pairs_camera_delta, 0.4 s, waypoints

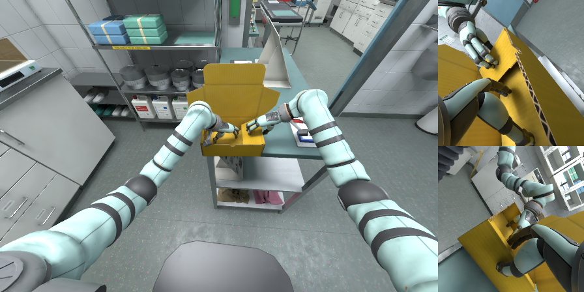R 151 -52 582, -17 44 88, -98 -9 -15, 39, tips 14 16 104, 18 67 105, 4 67 105. L 30 -32 630, -3 45 89, -95 26 -16, 81, tips 13 10 102, 18 -85 105, 3 -89 106. Base. Camera 1345, -2 -63 -78

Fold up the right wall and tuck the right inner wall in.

R: position x=+3 y=+4 z=+16 rotation rx=+7.3 ry=+7.5 rz=-3.5 grip=-20 thumb thumb_x=-1 thumb_y=+5 thumb_z=+0 index index_x=-1 index_y=-6 index_z=+0 middle middle_x=+0 middle_y=-3 middle_z=+1 | L: position x=-2 y=+6 z=+9 rotation rx=-0.3 ry=-0.2 rz=+0.5 grip=-11 thumb thumb_x=+3 thumb_y=-4 thumb_z=+1 index index_x=+2 index_y=+11 index_z=+3 middle middle_x=+0 middle_y=+0 middle_z=+0 | base forward=+0 left=+0 turn_left=+0.0
